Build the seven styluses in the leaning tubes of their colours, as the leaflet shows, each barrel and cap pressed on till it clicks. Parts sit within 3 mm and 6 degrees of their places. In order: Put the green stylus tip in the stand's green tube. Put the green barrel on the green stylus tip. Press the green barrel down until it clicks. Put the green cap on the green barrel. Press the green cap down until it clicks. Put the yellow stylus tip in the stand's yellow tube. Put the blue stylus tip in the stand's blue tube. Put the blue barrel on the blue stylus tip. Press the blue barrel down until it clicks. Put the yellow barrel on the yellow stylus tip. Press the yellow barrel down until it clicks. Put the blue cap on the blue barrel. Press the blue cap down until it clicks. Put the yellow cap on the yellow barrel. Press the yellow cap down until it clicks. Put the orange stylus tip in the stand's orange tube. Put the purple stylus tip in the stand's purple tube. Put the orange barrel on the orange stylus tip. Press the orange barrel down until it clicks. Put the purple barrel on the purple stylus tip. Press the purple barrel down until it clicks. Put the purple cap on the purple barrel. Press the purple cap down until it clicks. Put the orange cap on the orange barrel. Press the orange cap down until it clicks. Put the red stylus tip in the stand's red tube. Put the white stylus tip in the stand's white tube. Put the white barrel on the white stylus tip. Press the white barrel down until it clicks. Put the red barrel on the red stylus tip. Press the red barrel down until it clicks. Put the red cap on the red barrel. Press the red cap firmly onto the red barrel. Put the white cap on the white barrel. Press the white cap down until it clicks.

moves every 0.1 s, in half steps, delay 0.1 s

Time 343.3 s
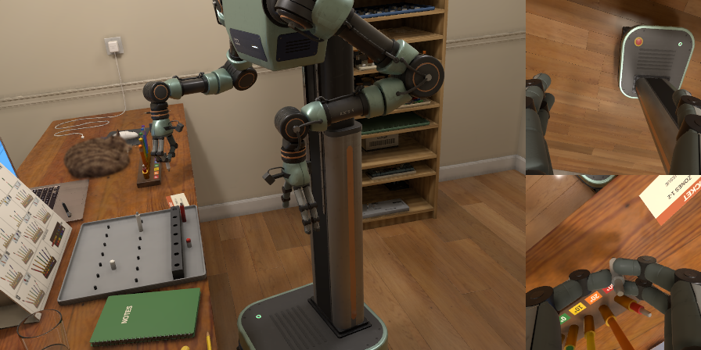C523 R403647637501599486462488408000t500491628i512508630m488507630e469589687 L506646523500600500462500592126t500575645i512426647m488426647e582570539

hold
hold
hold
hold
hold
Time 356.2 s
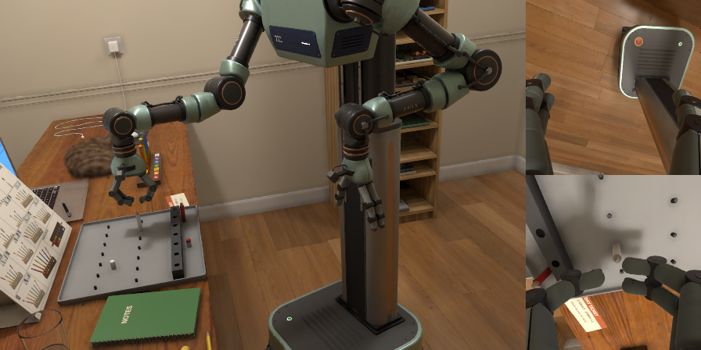C523 R397645555500600500400500498016t500483630i512516631m488516631e462585600 L542646519500600500453500588126t500575645i512426647m488426647e616570543

R500508502
R501520504
R499532504
R499540502
R500544502
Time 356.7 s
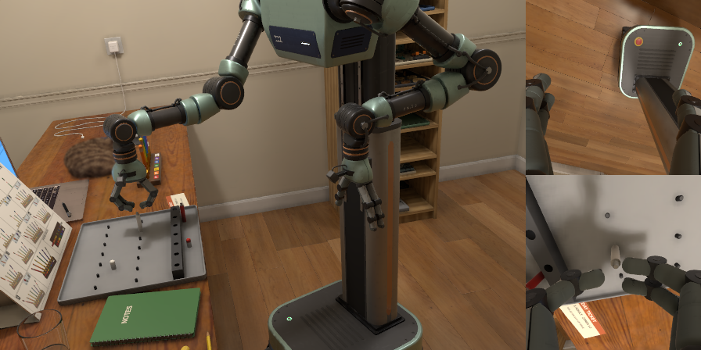C523 R396651555500600501400500498016t500483630i512516631m488516631e462585600 L542646519500600500453500588126t500575645i512426647m488426647e616570543

R502542501
R502534501
R502526501498502500500
R500514502
hold
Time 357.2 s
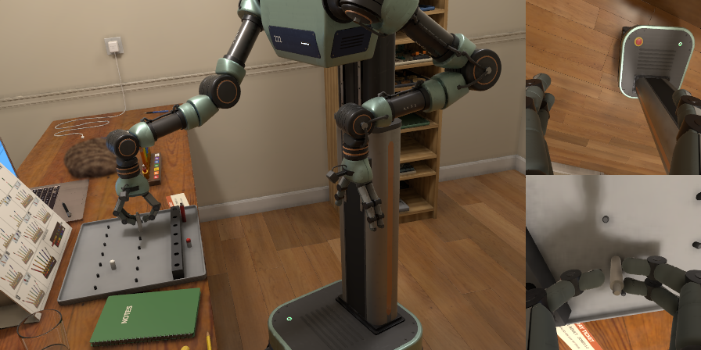C523 R397661555500600500400500499016t500483630i512516631m488516631e459583600 L542646519500600500453500588126t500575645i512426647m488426647e616570543

hold
Rt500504500i500496500m500496500
Rt500505500i500495500m500495500
Ri500495500m500495500
Rt500504500i500495500m500495500
Rt500503500i500495500m500495500
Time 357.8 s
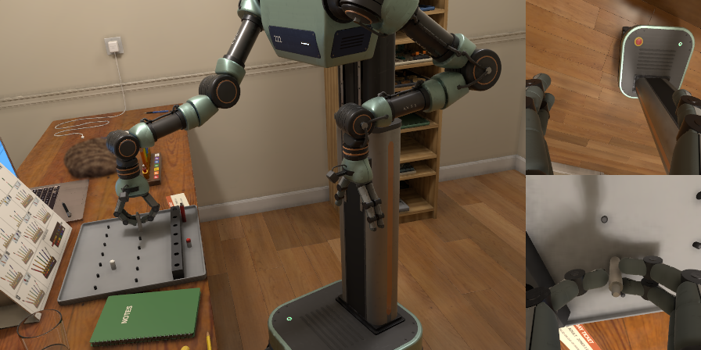C523 R396661555500600500400500499008t500487630i512512631m488512631e459583601 L542646519500600500453500588126t500575645i512426647m488426647e616570543

Rt500503500i500495500m500495500
Rt500499500i500499500m500495500
Rt500501499i500499499m500499499
Rt500503497i500498498m500499498
hold
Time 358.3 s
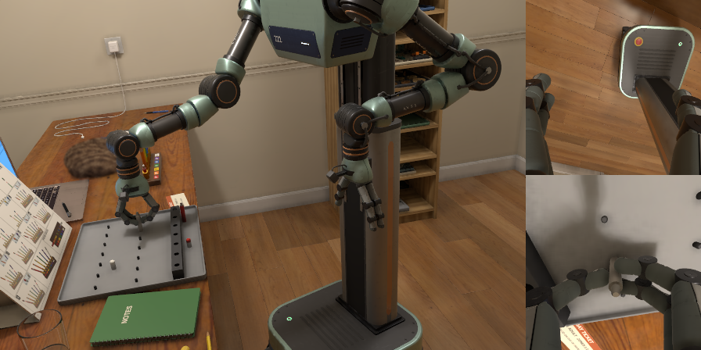C523 R396661555500600500400500499003t500488630i512509631m488506631e459583601 L542646519500600500453500588126t500575645i512426647m488426647e616570543

Rt500504498i500497499m500499499
Rt500503499i500497499
hold
hold
R502482501m500498499
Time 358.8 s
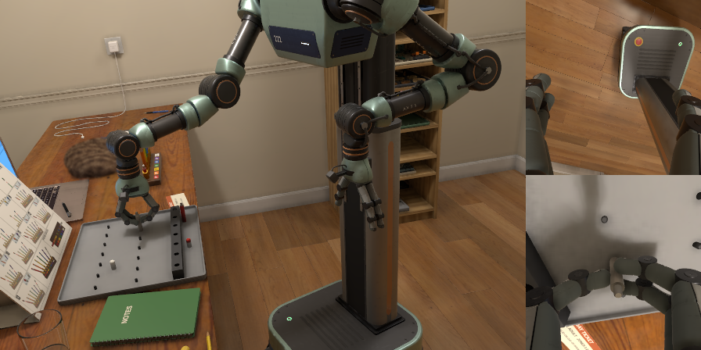C523 R396661555500600500400500499001t500490629i512509631m488507630e459583601 L542646519500600500453500588126t500575645i512426647m488426647e616570543

R501466506
R500458525498500500500i500496498
R499456548494500499500
R497460575489498498500t500503498m500498499
R498466597487500499500t500504498
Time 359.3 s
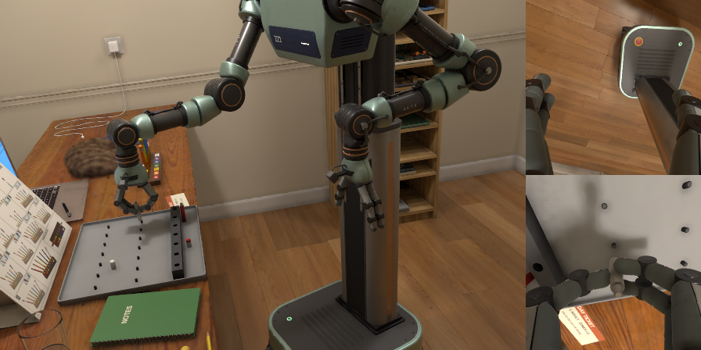C523 R396653560500600498400500499001t500490629i512508631m488507630e463587605 L542646519500600500453500588126t500575645i512426647m488426647e616570543

R497478601489500498500i500496498
R496486597489500498500
R497492573491500498500m500497499
R499496549
R499498523498500499500
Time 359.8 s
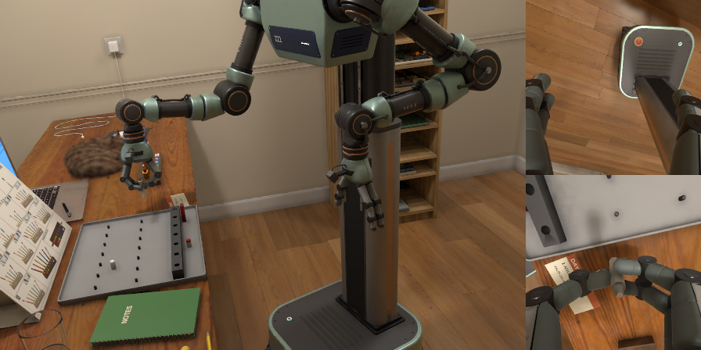C523 R395647584500599488400500499000t500490629i512508631m488506630e465595627 L542646519500600500453500588126t500575645i512426647m488426647e616570543

hold
R502498500
R502498500
hold
hold
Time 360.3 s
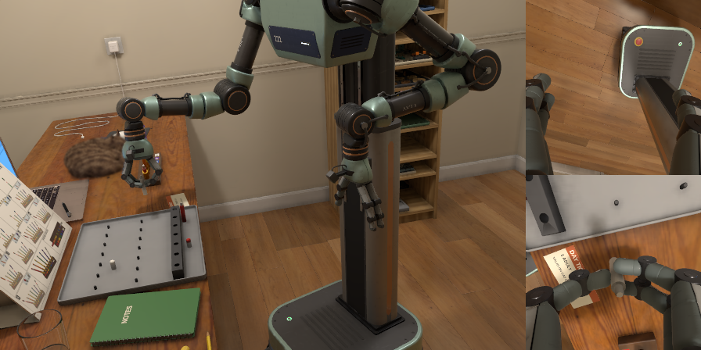C523 R395647587501599487400501499000t500490629i512508631m488505630e465595630 L542646519500600500453500588126t500575645i512426647m488426647e616570543

B501496500
B504485498
B508469496
B512456495
B514449494
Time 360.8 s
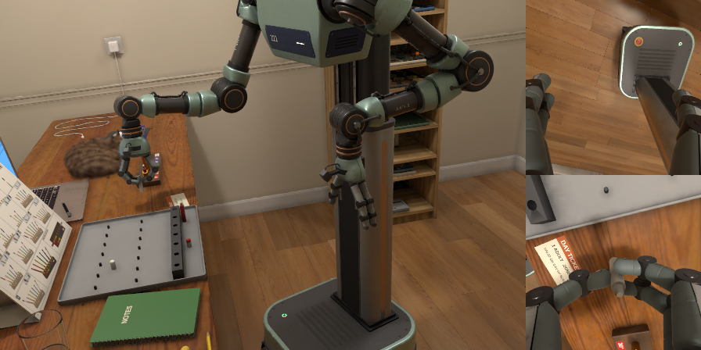C523 R390646593500599487400500499000t500490629i512508631m488505630e461595635 L537646525499600501453499588126t500575645i512426647m488426647e611570548

B514449494
B512455495
B509468496
B505483498
hold
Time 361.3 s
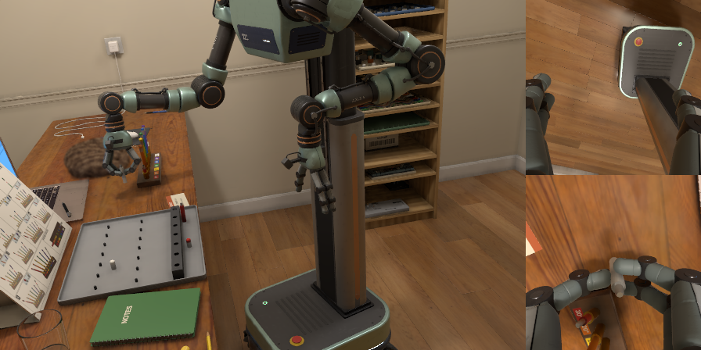C523 R372648615501599486400501501000t500490629i512508631m488505630e444595655 L517646544500600500455500589126t500575645i512426647m488426647e593570565

hold
hold
hold
hold
hold
